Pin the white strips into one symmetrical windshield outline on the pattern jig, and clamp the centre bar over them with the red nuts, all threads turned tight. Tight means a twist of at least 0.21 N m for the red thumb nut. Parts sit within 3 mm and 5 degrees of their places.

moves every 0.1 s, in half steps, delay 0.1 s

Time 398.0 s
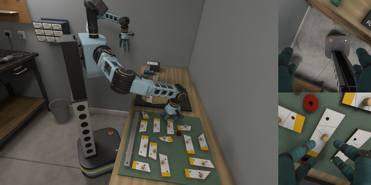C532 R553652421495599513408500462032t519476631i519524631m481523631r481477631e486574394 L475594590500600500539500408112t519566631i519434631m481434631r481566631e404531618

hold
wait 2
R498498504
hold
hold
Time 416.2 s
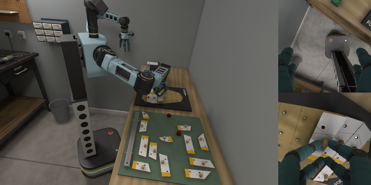C532 R547650491497598519406504465009t519488631i519513631m481506631r481493631e510587415 L475594590500600500539500408112t519566631i519434631m481434631r481566631e404530618

R497514501
R498512499
R496512498
R496512498
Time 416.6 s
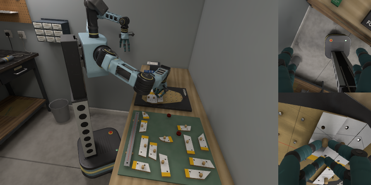C532 R546652492496598519407504465009t519488631i519513631m481506631r481493631e510588415 L475594590500600500539500408112t519566631i519434631m481434631r481566631e404530618

R496510498
R498506499
hold
hold
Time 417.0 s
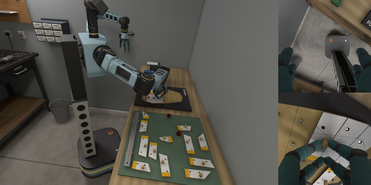C532 R546654492496598519407504465009t519488631i519513631m481506631r481493631e510588415 L475594590500600500539500408112t519566631i519434631m481434631r481566631e404530618

hold
Rt500502499i500497499m500498499r500502499
R498496499t500501500i500501500m500499500r500499500
R498488499t500498500i500502500m500502500r500498500
R498478499t500496500i500504500m500504500r500496500
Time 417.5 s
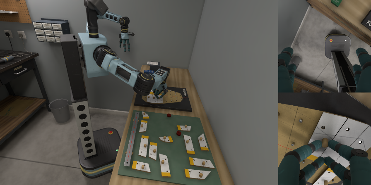C532 R546654492497598519407504465011t519487632i519515631m481507631r481492631e510588415 L475594590500600500539500408112t519566631i519434631m481434631r481566631e404530618

R498462499t500489500i500510500m500514500r500488500
R496450498t500489499i500511500m500516500r500486500
R491442485i500506500r500488500
R489442466t500497500
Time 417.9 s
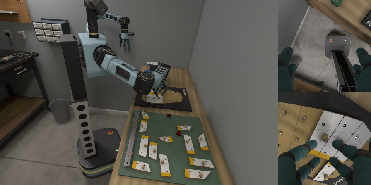C532 R546647491497598519407504465031t519477631i519524631m481521631r481480631e510586414 L475594590500600500539500408112t519566631i519434631m481434631r481566631e404530618

R480460436
R473478409497500501500
R462494378
R456498358
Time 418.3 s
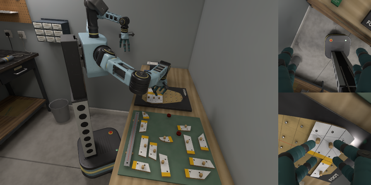C532 R542641478497598519406504465032t519476632i519524631m481523631r481477631e501581404 L475594590500600500539500408112t519566631i519434631m481434631r481566631e404530618

R453500345497500503500
R450500342e380440436
R450500342497500503500e378446450
R450500342e378446465
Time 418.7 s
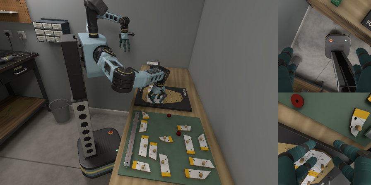C532 R536642455497598518406503465032t519476632i519524631m481524631r481477631e486572394 L475594590500600500539500408112t519566631i519434631m481434631r481566631e404530618

R450500342497500503500e385448477
R451500340e394454488
R451498340495500502500e406464495
R450500342
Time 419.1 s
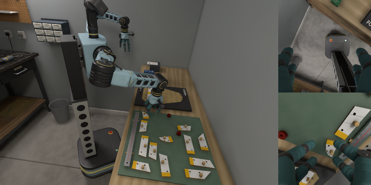C532 R527642424496599516406502465032t519476632i519524631m481524631r481477631e462562389 L475594590500600500539500408112t519566631i519434631m481434631r481566631e404530618

R450500342496498500500
R451504345496498500500
R454524357
R460546375495500502500e485510500
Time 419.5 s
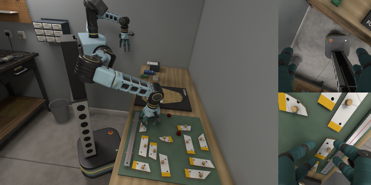C532 R520642401496599515407501464032t519476632i519524631m481524631r481477631e452559390 L475594590500600500539500408112t519566631i519434631m481434631r481566631e404530618

R469556403
R478550431
R487532459
R493516482
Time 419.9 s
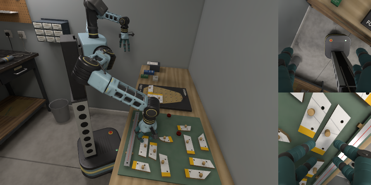C532 R515651385495599514407500464032t519476632i519524631m481524631r481477631e451561390 L475594590500600500539500408112t519566631i519434631m481434631r481566631e404531618

hold
hold
hold
hold
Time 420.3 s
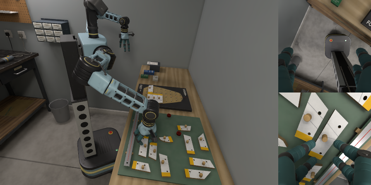C532 R515652384495599513407500464032t519476632i519524631m481524631r481477631e451561389 L475594590500600500539500408112t519566631i519434631m481434631r481566631e404530618

hold
R498498504
hold
R498498504
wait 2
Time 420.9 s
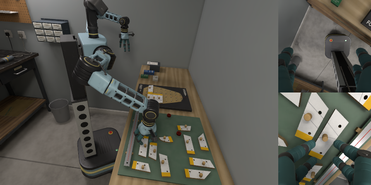C532 R515652384495599513407500464032t519476632i519524631m481524631r481477631e451561389 L475594590500600500539500408112t519566631i519434631m481434631r481566631e404530618

R497512501t500506499i500494499m500495500r500505500
R495524502i500494499
R495530502t500506500i500495500
R495528502t500505500i500496500m500496500r500504500
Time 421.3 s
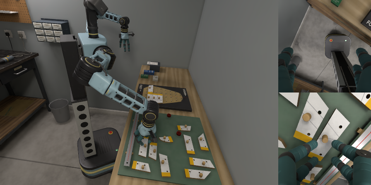C532 R514655384495599513407500464023t519481631i519520631m481520631r481480631e452562389 L475594590500600500539500408112t519566631i519434631m481434631r481566631e404530618

R497518501t500504500i500496500m500496500r500504500
R497512501t500505500i500496500m500496500r500504500
Rt500505500i500496500m500496500r500504500
Rt500505500i500496500m500496500r500504500
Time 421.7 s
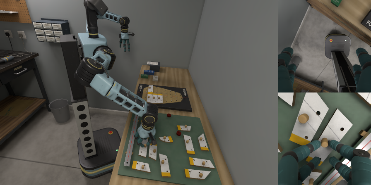C532 R514658384495599513407500464013t519486631i519515631m481516631r481484631e453563389 L475594590500600500539500408112t519566631i519434631m481434631r481566631e404530618

Rt500505500i500496500m500496500r500504500
Rt500499500i500501500m500496500r500504500
Rm500496500r500504500
Rm500496500r500504500
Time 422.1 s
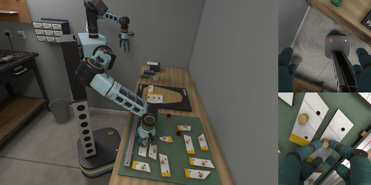C532 R514658384495599513407500464012t519487631i519515631m481511631r481489631e453563389 L475594590500600500539500408112t519566631i519434631m481434631r481566631e404530618

Rm500496500r500504500
Rm500496500r500504500
Rm500496500r500504500
Rt500504499i500495499m500497499r500503499
Rt500505500i500495500m500497500r500503500
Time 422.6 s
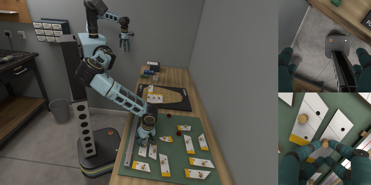C532 R514658384495599513407500464010t519488631i519514631m481507631r481493631e453563389 L475594590500600500539500408112t519566631i519434631m481434631r481566631e404530618

Rt500505500
Rt500502499i500496499m500495498r500505498
Rt500502498i500495497m500494497r500506497
hold
Ri500496498
R499494502
R499488502
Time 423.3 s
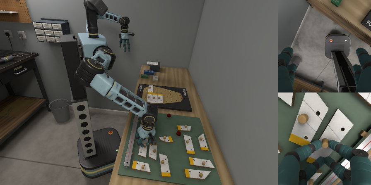C532 R514658384495599513407500464009t519488631i519514631m481506631r481494631e453563389 L475594590500600500539500408112t519566631i519434631m481434631r481566631e404530618

R497476501
R497466501
R497452501
R499444502
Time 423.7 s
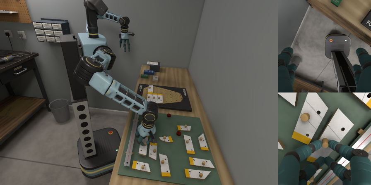C532 R514653384495599513407500464009t519488631i519514631m481506631r481494631e451561389 L475594590500600500539500408112t519566631i519434631m481434631r481566631e404530618

R497452501
R498464504500498500500e486496502
R499464517500490500500e486498502
R503460537500478500500
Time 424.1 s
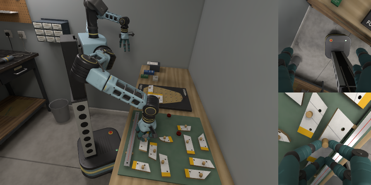C532 R514646385495599513407500463009t519488631i519514631m481506631r481494631e449559390 L475594590500600500539500408112t519566631i519434631m481434631r481566631e404530618

R506466564500458500500
R509480592500440500500
R513492622502420501500
R517498643502404501500e547512493
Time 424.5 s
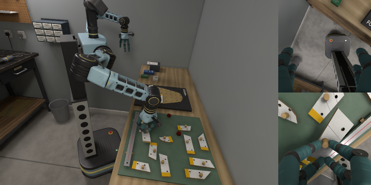C532 R516642398491599510423500436009t519488631i519514631m481506631r481494631e450558390 L475594590500600500539500408112t519566631i519434631m481434631r481566631e404530618

R519500653502396501500e565522492
R522500657502394501500e582532493
R525498656502394501500
R527498656502392501500
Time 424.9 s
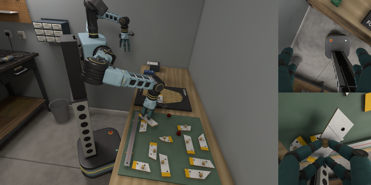C532 R520642424486599503475499403009t519488631i519514631m481506631r481494631e463563389 L475594590500600500539500408112t519566631i519434631m481434631r481566631e404530618

R529498655503392499500
R530500654503394499500
R532500654503394499500
R536500656501394498500
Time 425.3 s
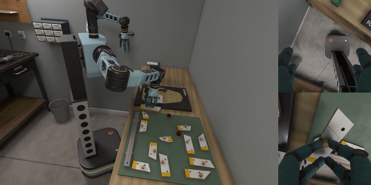C532 R525642450486599494537500407009t519488631i519514631m481506631r481494631e486573394 L475594590500600500539500408112t519566631i519434631m481434631r481566631e404530618

R537498659501394498500
R540498660501394498500e630564617
R539498662503394499500e617548631
R541498663503394499500
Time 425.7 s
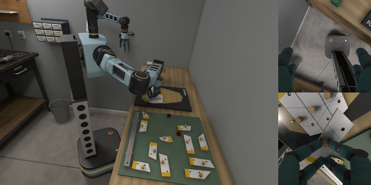C532 R532642477492599488585500447009t519488631i519514631m481506631r481494631e509585413 L475594590500600500539500408112t519566631i519434631m481434631r481566631e404530618

R542498666501392498500
R543498664501394498500
R540498651501404498500
R535502632503416499500
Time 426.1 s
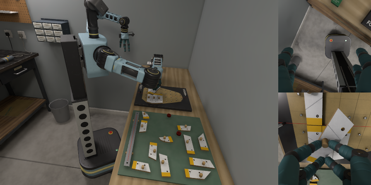C532 R540642505500599485600501506009t519488631i519514631m481506631r481494631e522588439 L475594590500600500539500408112t519566631i519434631m481434631r481566631e404531618

R527518602503436499500
R518534572503454497500
R511534540503474497500
R506524516
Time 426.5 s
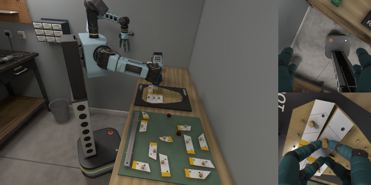C532 R544645519504599486593501536009t519488631i519514631m481506631r481494631e524589451 L475594590500600500539500408112t519566631i519434631m481434631r481566631e404531618

hold
R502504496
hold
hold
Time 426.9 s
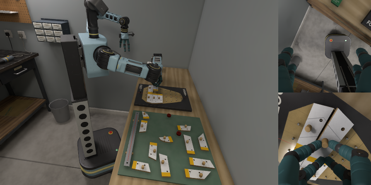C532 R544647521505599487592500538009t519488631i519514631m481506631r481494631e524590453 L475594590500600500539500408112t519566631i519434631m481434631r481566631e404531618

hold
hold
hold
R498500495
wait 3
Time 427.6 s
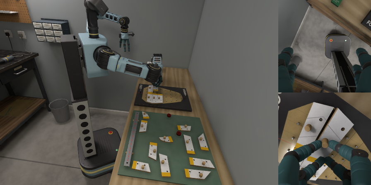C532 R544648520505599487592500538009t519488631i519514631m481506631r481494631e524590452 L475594590500600500539500408112t519566631i519434631m481434631r481566631e404531618

hold
R496508498495500498500
R496518500490500493500
R496522500
R497520501
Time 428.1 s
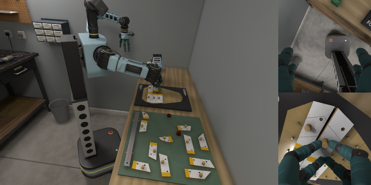C532 R544649520507599485592500538009t519488631i519514631m481506631r481494631e524590454 L475594590500600500539500408112t519566631i519434631m481434631r481566631e404531618

R498518499498500499500
R498516499
R496512498
R496510498
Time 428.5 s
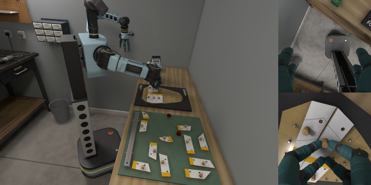C532 R544652520508598482592499538009t519488631i519514631m481506631r481494631e524592455 L475594590500600500539500408112t519566631i519434631m481434631r481566631e404531618

R496510498
R496510498
hold
hold
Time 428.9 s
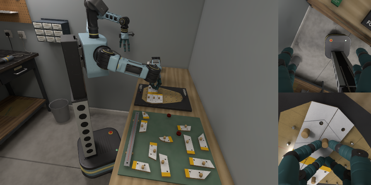C532 R544655520508598482592499538009t519488631i519514631m481506631r481494631e523592455 L475594590500600500539500408112t519566631i519434631m481434631r481566631e404531618

hold
Ri500497499m500496498r500504498
R498498499t500501500i500499500m500499500r500501500
R499490497t500499500i500501500m500501500r500499500
R499478497t500496500i500503500m500503500r500497500
R499462497t500494500i500505500m500505500r500495500
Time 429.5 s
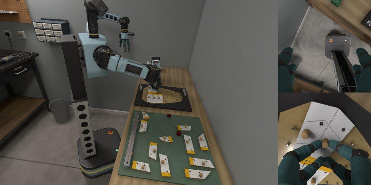C532 R544654520508598482592499538011t519488631i519515631m481507631r481493631e524592455 L475594590500600500539500408112t519566631i519434631m481434631r481566631e404531618

R498450499t500488500i500512500m500516500r500484500
R498454499t500491500i500508500
R498464495500502500500i500504500
R497468481500506500500
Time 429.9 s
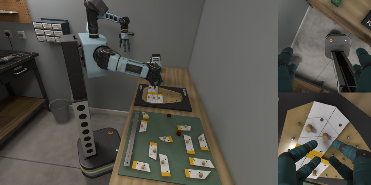C532 R544648520508598483592499538030t519478631i519524631m481518632r481482632e524590455 L475594590500600500539500408112t519566631i519434631m481434631r481566631e404531618

R497466463500510500500
R495472432500518500500
R492484405500528500500
R489494372501538503500
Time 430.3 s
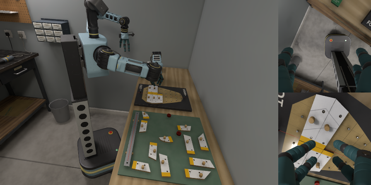C532 R543642513507598483595498532032t519476631i519524631m481524631r481477632e524587445 L475594590500600500539500408112t519566631i519434631m481434631r481566631e404531618

R488500350501544503500
R487500337501546503500
R485500333499548502500
R484500335499548502500
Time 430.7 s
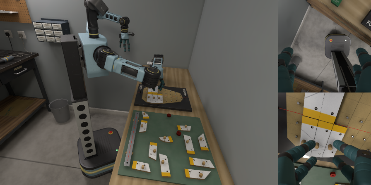C532 R542642489502599483600499508031t519476631i519524631m481524631r481476632e516585422 L475594590500600500539500408112t519566631i519434631m481434631r481566631e404531618

R484500335499550502500
R486500336499550502500
R486500336499550502500
R486500336500548500500
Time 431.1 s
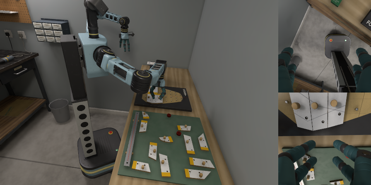C532 R540642465498599483598499482031t519476631i519524631m481524631r481476632e504581407 L475594590500600500539500408112t519566631i519434631m481434631r481566631e404531618

R486498336500548500500
R485498338500548500500
R484498340500548500500
R486498340500548500500
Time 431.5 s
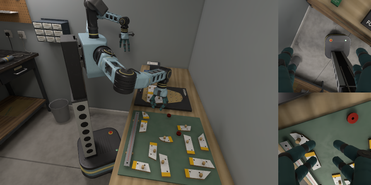C532 R537642437493599486590500455031t519476631i519524631m481524631r481476632e486573394 L475594590500600500539500408112t519566631i519434631m481434631r481566631e404531618

R486498340500548500500e424470479
R488498341500548500500e440482487
R488498341499548497500
R488500341499548497500
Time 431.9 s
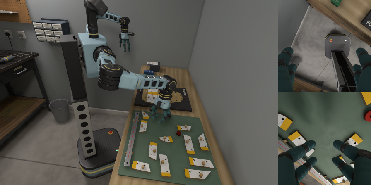C532 R535642406489599490571501429031t519476631i519524631m481524631r481476632e470567390 L475594590500600500539500408112t519566631i519434631m481434631r481566631e404531618

R487500343498548499500
R487498343498548499500
R488502346498546499500
R490520360499542497500
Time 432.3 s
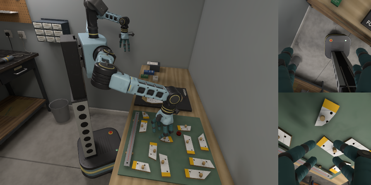C532 R533642379487599494548501412031t519476631i519524631m481524631r481476632e468566389 L475594590500600500539500408112t519566631i519434631m481434631r481566631e404531618

R491542378498536499500
R493554407496528498500
R494552434496520498500
R497536463496512498500
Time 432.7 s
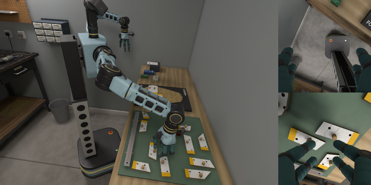C532 R532648361486599497530502405031t519476631i519524631m481524631r481476632e473568390 L475594590500600500539500408112t519566631i519434631m481434631r481566631e404531618

hold
hold
hold
hold
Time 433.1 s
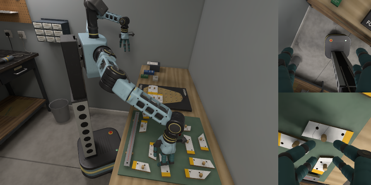C532 R532652356486599497525500403031t519476631i519524631m481524631r481476632e476570391 L475594590500600500539500408112t519566631i519434631m481434631r481566631e404531618

hold
hold
hold
R498496505
hold
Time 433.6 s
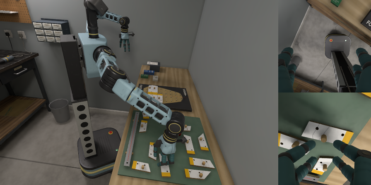C532 R532652356486599496525500403031t519476631i519524631m481524631r481476632e476570391 L475594590500600500539500408112t519566631i519434631m481434631r481566631e404531618

hold
hold
hold
R496512500t500505500i500495500m500494500r500506500
R492524499
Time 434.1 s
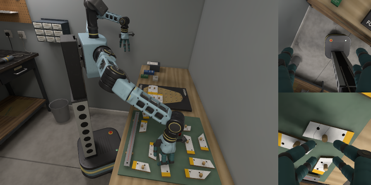C532 R532652356486599496525500403031t519476631i519524631m481524631r481476632e476570391 L475594590500600500539500408112t519566631i519434631m481434631r481566631e404531618

R492530499i500495500m500494500r500506500
R494526499t500505500i500495500m500494500r500506500
R497518501t500505500i500495500m500494500r500506500
R497510501i500495500m500494500r500506500
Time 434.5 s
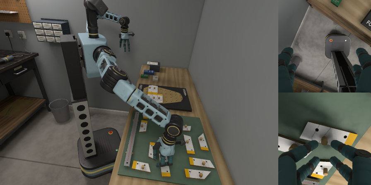C532 R531657356486599497525500403021t519481631i519518631m481517631r481483631e477571391 L475594590500600500539500408112t519566631i519434631m481434631r481566631e404531618

R497504501t500505500i500495500m500494500r500506500
Rt500505500i500495500m500494499r500506499
Rt500505500i500495500m500494500r500506500
Rt500499500i500500499m500494500r500506500
